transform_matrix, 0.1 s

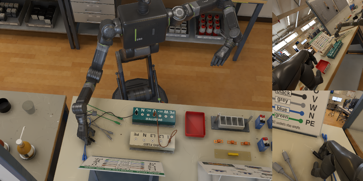R 534 -463 -4, 21 37 -91, 87 -49 0, 17, tips 18 24 106, 17 70 107, 7 44 72, -10 41 62, -22 39 57. L 357 351 251, 24 -35 -90, -52 74 -43, 10, tips 17 -29 106, 17 -65 108, 6 -43 74, -10 -40 66, -21 -39 60. Base. Camera 1291 -406 1716, -51 15 -85, 26 97 1
right matrix: 0.448 0.869 0.210 0.534 0.787 -0.495 0.368 -0.463 0.424 0.001 -0.906 -0.004; gripper: 0.017; thumb: 0.018 0.024 0.106; index: 0.017 0.070 0.107; middle: 0.007 0.044 0.072; ring: -0.010 0.041 0.062; little: -0.022 0.039 0.057
left matrix: -0.819 -0.520 0.242 0.357 -0.573 0.740 -0.351 0.351 0.003 -0.426 -0.905 0.251; gripper: 0.010; thumb: 0.017 -0.029 0.106; index: 0.017 -0.065 0.108; middle: 0.006 -0.043 0.074; ring: -0.010 -0.040 0.066; little: -0.021 -0.039 0.060
base: 0.000 0.000 0.000

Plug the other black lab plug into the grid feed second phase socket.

right matrix: 0.449 0.869 0.207 0.533 0.788 -0.494 0.368 -0.463 0.422 -0.002 -0.906 -0.006; gripper: 0.002; thumb: 0.018 0.037 0.102; index: 0.019 0.056 0.102; middle: 0.007 0.044 0.071; ring: -0.010 0.041 0.063; little: -0.021 0.039 0.057
left matrix: -0.819 -0.520 0.241 0.357 -0.573 0.740 -0.350 0.350 0.004 -0.425 -0.905 0.252; gripper: 0.011; index: 0.018 -0.065 0.108; little: -0.021 -0.039 0.059
